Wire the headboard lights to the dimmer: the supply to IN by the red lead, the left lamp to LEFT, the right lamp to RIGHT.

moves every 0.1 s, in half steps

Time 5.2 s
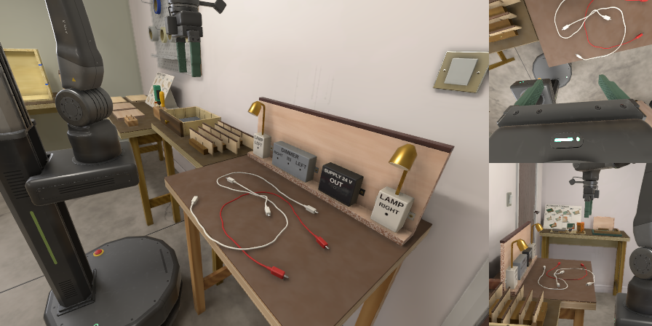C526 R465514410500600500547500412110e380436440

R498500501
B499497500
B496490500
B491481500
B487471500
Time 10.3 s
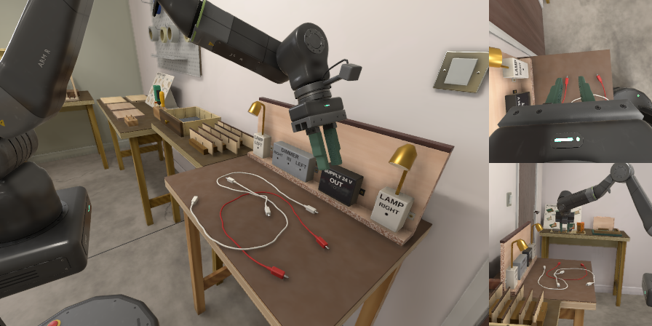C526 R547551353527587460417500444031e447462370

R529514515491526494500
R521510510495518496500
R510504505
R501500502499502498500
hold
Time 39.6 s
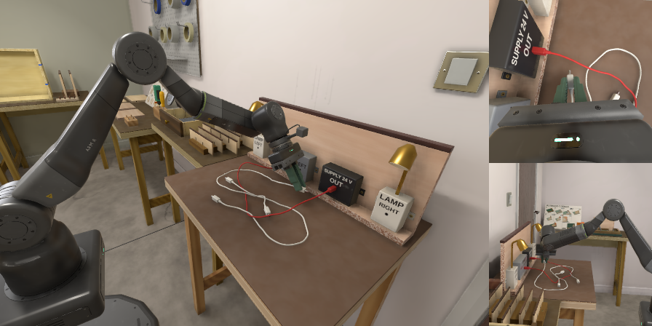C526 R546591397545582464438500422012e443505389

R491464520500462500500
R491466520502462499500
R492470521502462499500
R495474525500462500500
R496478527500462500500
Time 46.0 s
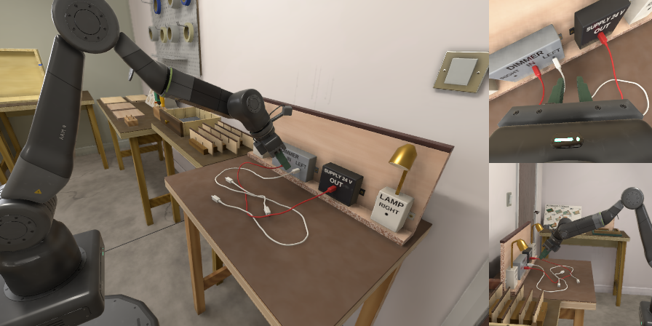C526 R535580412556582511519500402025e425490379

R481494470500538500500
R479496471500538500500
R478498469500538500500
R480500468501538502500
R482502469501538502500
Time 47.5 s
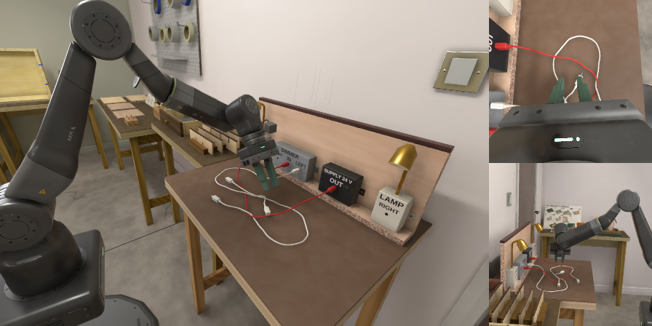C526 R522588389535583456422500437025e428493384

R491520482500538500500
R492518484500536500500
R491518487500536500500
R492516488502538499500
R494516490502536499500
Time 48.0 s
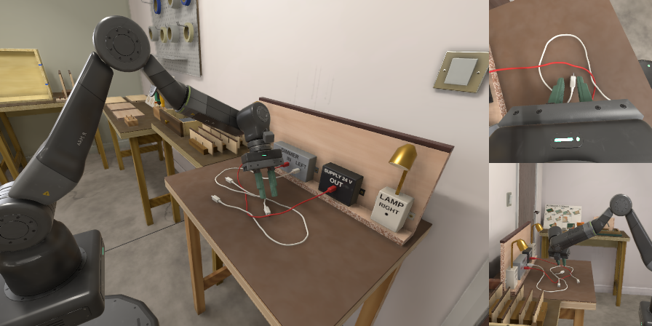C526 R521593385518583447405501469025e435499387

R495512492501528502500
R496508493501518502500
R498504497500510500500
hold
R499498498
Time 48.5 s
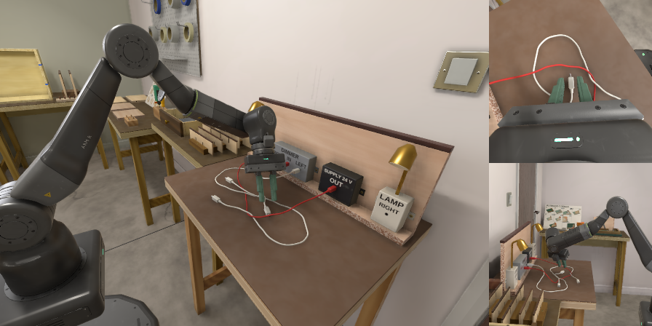C526 R520595385511583446402500481025e439502388

hold
hold
hold
R498506501
R498516501
R498528501
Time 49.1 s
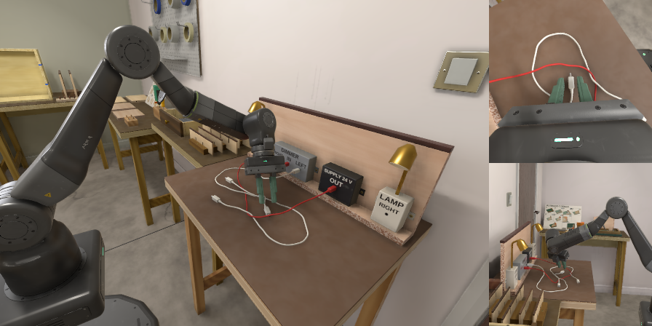C526 R520597385511583446402500481025e440502388

R497534499
R499530498
R499520498
R500510500
hold
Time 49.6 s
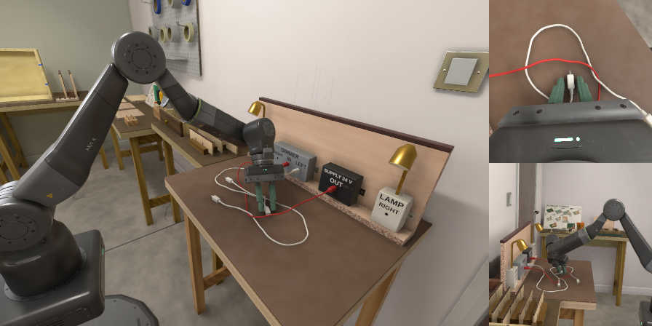C526 R520604385511583446402500481025e442505390

hold
R497498499500500500475
hold
hold
hold
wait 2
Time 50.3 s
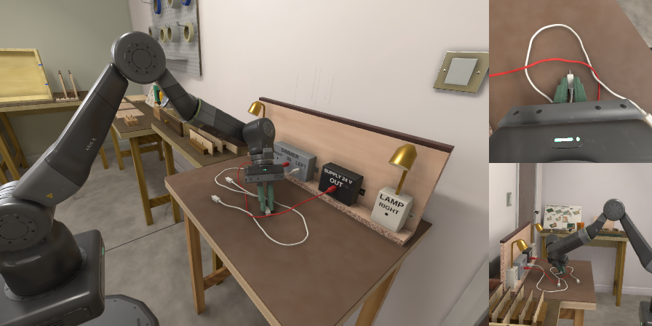C526 R520603385511583446402500481012e442505390

R499492498
R499484498
R500472500500494500500
R500464500500488500500
R499460506500488500500
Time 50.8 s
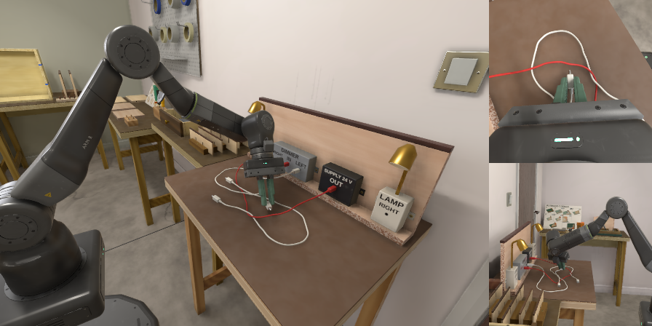C526 R520597385514583446403500475012e439502388

R498460511500486500500
R495460518499478498500
R492460521499470498500
R492462529500464500500
R491462534500462500500
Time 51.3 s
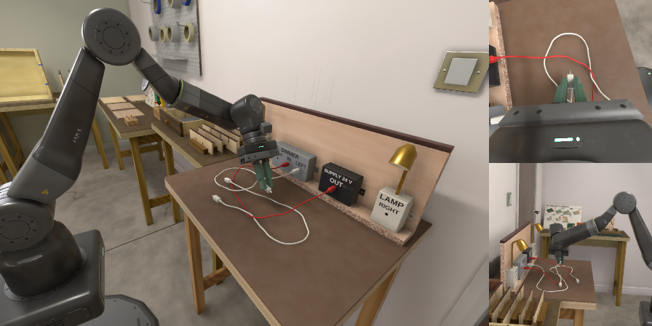C526 R519587391527583451413500451012e431496387

R490464540500462500500
R489466545500462500500
R487470551500464500500
R487474558500464500500
R488478562500462500500
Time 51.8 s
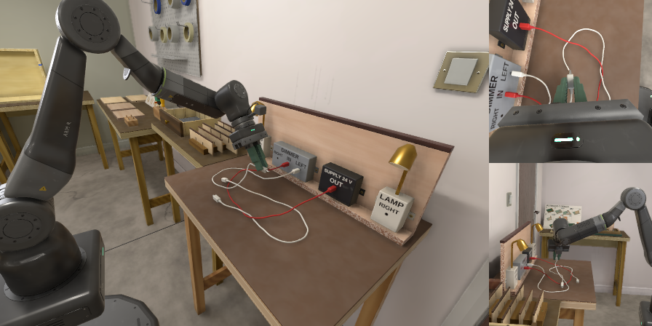C526 R517579405543583464436500424012e421490386

R487480565500462500500
R485482569502462499500
R486486571502462499500
R487492572500462500500
R486496575500462500500
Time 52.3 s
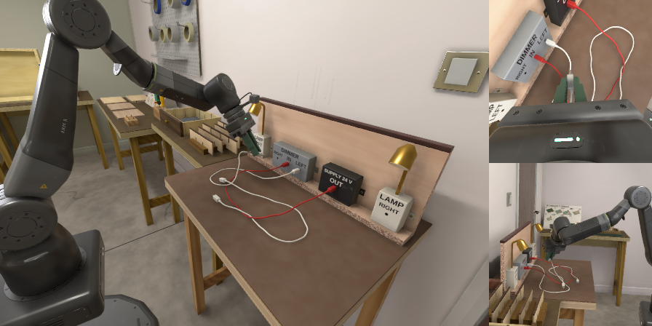C526 R513575425553583481467500406012e415488388

R485500574500464500500
R485502574502462499500
R490504573502462499500
R490508570500462500500
R489514569500462500500
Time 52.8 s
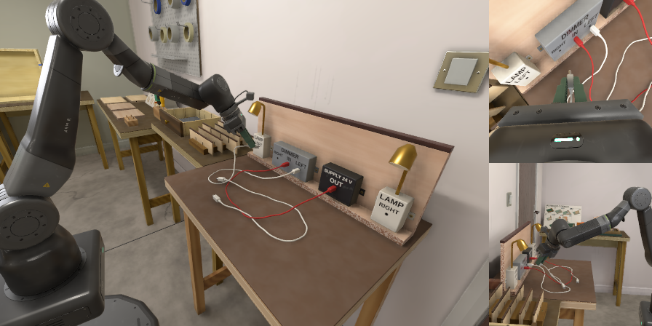C526 R511577446557582501502500400012e414489392

R489516564502462499500
R492520558502462499500
R492524555500462500500
R494528549500464500500
R494528542502464499500
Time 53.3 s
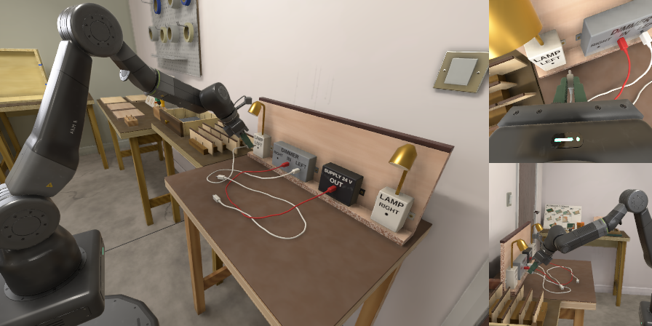C526 R509584461553582521537499407012e415492397

R496530534502464499500
R497528528500466500500
R497522521500474500500
R497518514501484502500
R499508506500492500500
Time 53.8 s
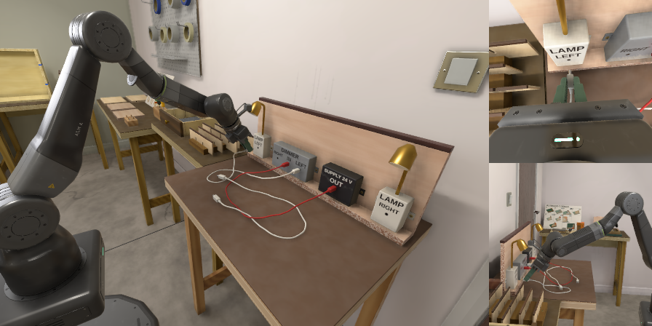C526 R508591468547582533558500419012e419495400

R498500501500498500500
hold
R499498498
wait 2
R501498497
R500498496
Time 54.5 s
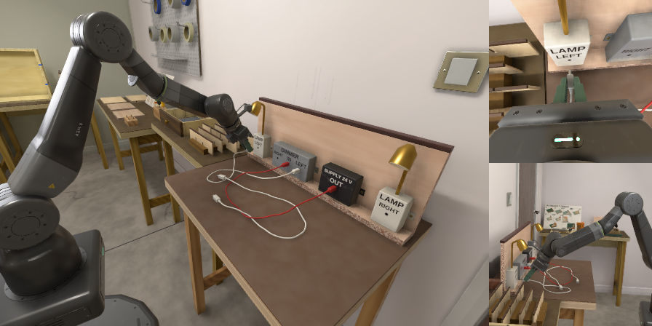C526 R508591468546582533558500419012e419495400

hold
hold
hold
R507498503
R514498507
R516500511
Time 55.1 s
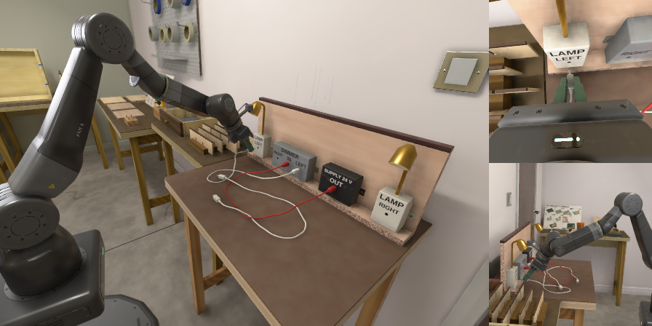C526 R510591469546582533558500419012e420496400

R515498509502498499500
R513496509
R513496509
R513498509
R513500509
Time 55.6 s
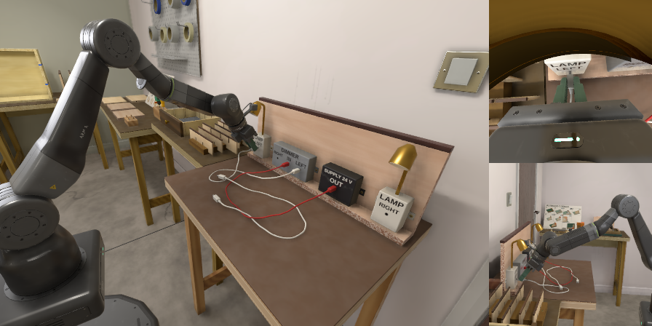C526 R513591471546582534559500419012e422498402

R515498509502500496500
R515500509
hold
hold
R520500513
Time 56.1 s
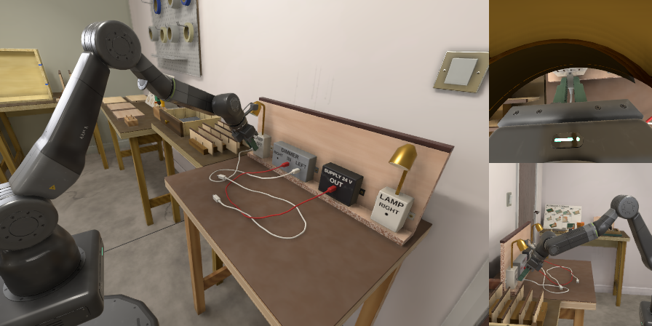C526 R514591472546582534559500419012e423499403

R525500517504502495500
R526500519
R525500517506500494500
hold
R522500516
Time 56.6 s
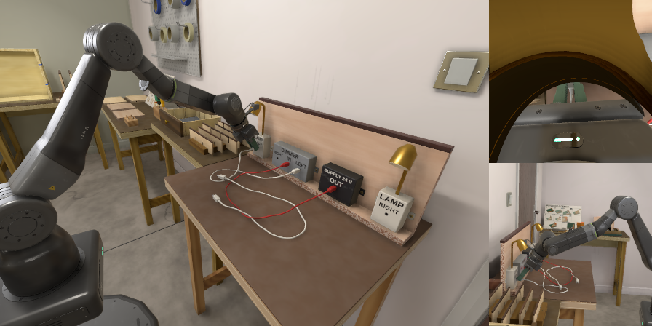C526 R515591472546582533559500419012e424500404

R514500510504500495500
R504500502502500496500
R499500498
R497498495
hold
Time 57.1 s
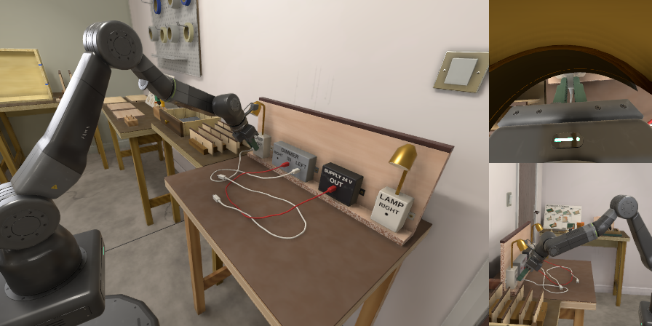C526 R515591472547581534559500419012e423499403

R497498495500500500500
hold
hold
R499498498500500500513
R502498499
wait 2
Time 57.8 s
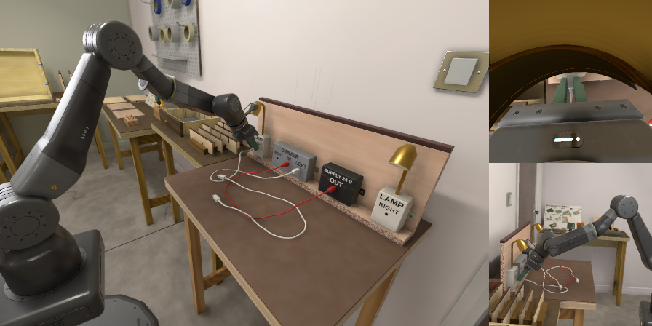C526 R515591472547581534559500419022e423499403

R495494496
R487488491
R480480484
R476476477
R481474470
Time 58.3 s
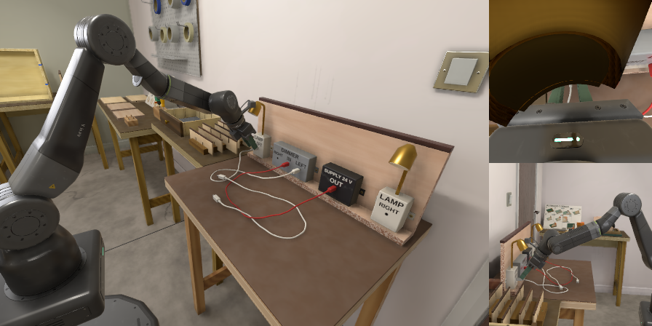C526 R511588469547581534559500419025e420496400

R490476462
R505480452
R518484443
R528488437
R538490433
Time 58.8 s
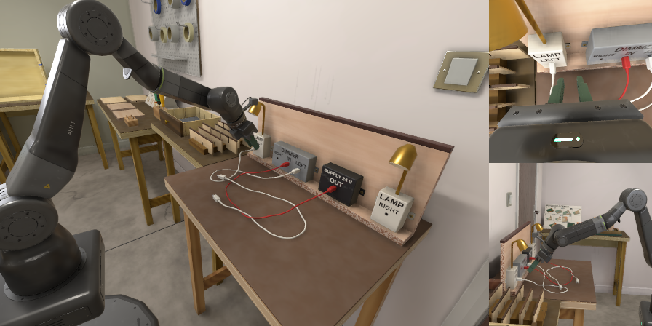C526 R514583456547581534559500419025e418491392

R546492430
R552496429
R556500428498500501500
R557502430
R557502433
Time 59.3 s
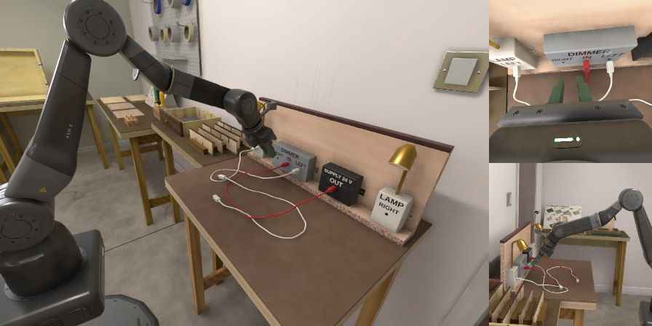C526 R528583437546582534559500419025e425492385

R554504437
R550506444
R545506452
R535508461
R525508472
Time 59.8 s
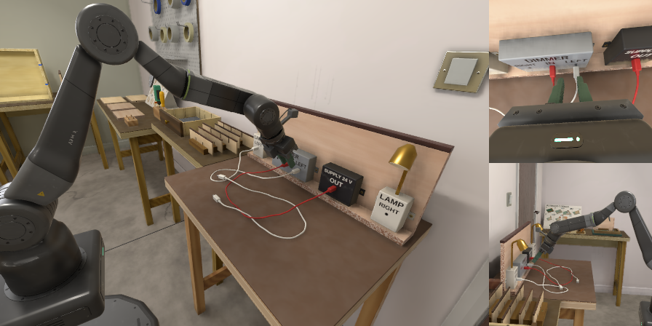C526 R541585423546582534559500419025e434495380

R514502484
hold
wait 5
R498498501
hold
hold
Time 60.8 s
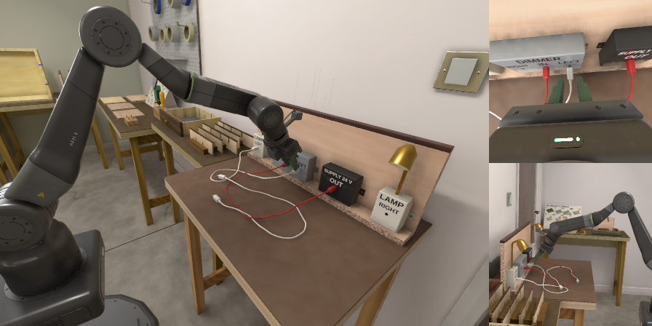C526 R543585421547582534559500419025e435496380

hold
R509510506
R519522514
R520524516
R512516511
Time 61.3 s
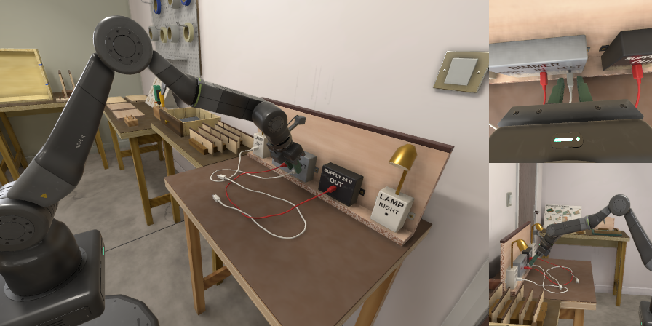C526 R547590424546582533559500419025e439499382

R506510506
R502506503
hold
hold
R497498499500500500475
hold
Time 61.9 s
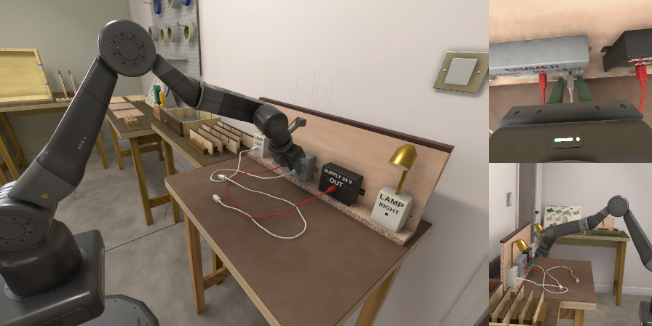C526 R548591424547582534559500419025e440500383

hold
hold
hold
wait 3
R514500510503500498500
R526500519
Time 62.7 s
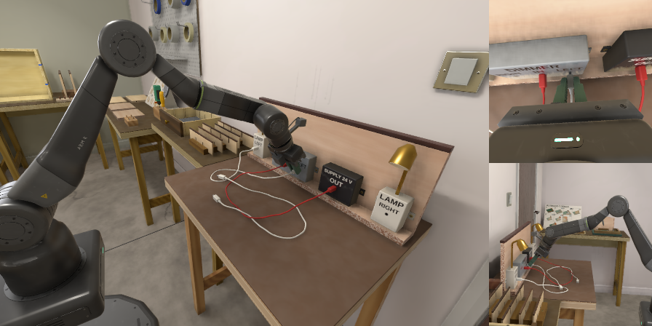C526 R548591424546582534559500419012e441501383

R528500522502500496500
R527500520505500492500
R522500516
hold
hold
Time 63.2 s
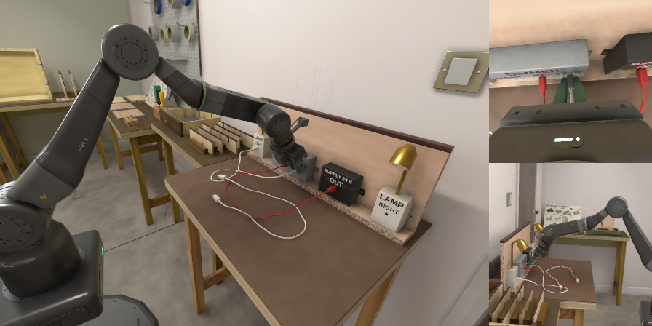C526 R549591425546582534559501419012e442502384

R511500510502500496500
R502500503501500497500
R497498499
R493498497
hold
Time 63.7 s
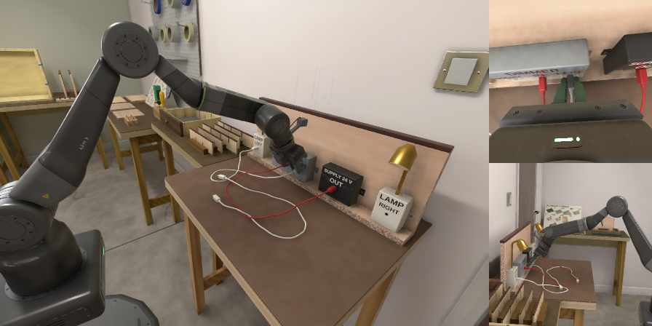C526 R549591425547581534559500419012e441501383

hold
R497498499500500500513
R499498503
hold
hold
R495494496
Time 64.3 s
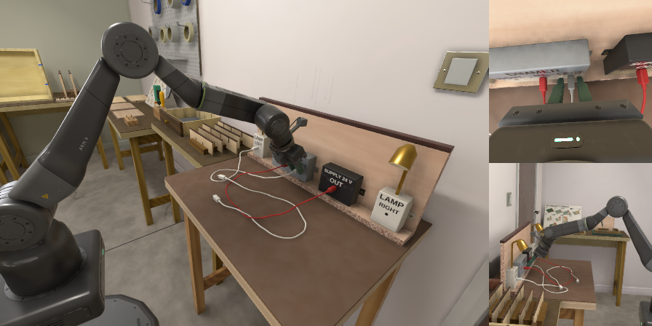C526 R549591425547581534559500419025e441501384

R489488490
R480480484
R474474481500498500500
R470472483500494500500
R467474486498490501500
